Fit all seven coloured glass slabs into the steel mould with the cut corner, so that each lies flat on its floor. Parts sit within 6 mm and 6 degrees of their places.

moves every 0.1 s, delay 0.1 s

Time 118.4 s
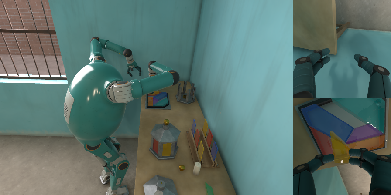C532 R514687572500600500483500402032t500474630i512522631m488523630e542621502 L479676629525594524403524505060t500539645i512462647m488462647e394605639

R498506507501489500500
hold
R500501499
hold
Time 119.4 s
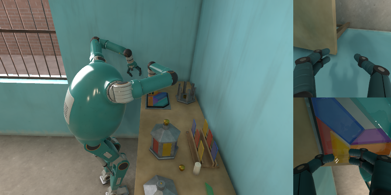C532 R513689574500600500497500400032t500474630i512522631m488523630e540623505 L479676629525594524403524505060t500539645i512462647m488462647e394605639

R499502497498499500500
R500503498
R500504499
R500504500
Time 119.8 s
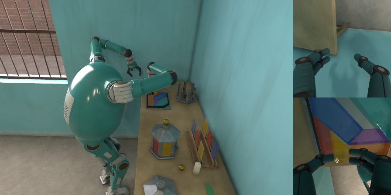C532 R512690573500600497498497400032t500474630i512522631m488523630e540623505 L479676629525594524403524505060t500539645i512462647m488462647e394605639

R500504500
R500505500
R500505500
R500506500
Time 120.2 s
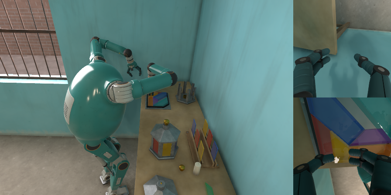C532 R512692573500600497498497400032t500474630i512522630m488523630e540624506 L479676629525594524403524505060t500539645i512462647m488462647e394605639

R500505500
R500504500
R500504500
R500504500t500505498i500496499m500496499
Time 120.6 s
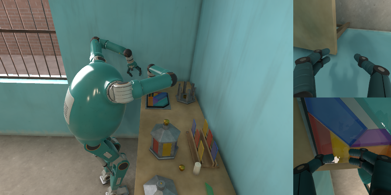C532 R513694573500600497498497400032t500474630i512522630m488523630e540626506 L479676629525594524403524505060t500539645i512462647m488462647e394605639

R500502500t500500501i500499500m500499500
Rt500498500i500502500m500502500
Rt500497500i500503500m500503500
Rt500498499i500504500m500504500
